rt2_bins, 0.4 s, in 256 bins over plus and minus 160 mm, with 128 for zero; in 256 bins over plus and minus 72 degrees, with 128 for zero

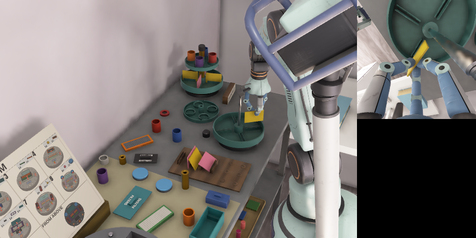R 196 -371 124, -1 2 -100, 47 -88 -2, 2, tips 0 -11 146, 6 4 146, -7 4 146. Base. Camera -8 947 1025, 30 -76 -58, -94 -35 -3

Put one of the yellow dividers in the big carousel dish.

0 129 128 121 130 127 130 255 128 128 128 128 128 128 128 128 128 128 128 128
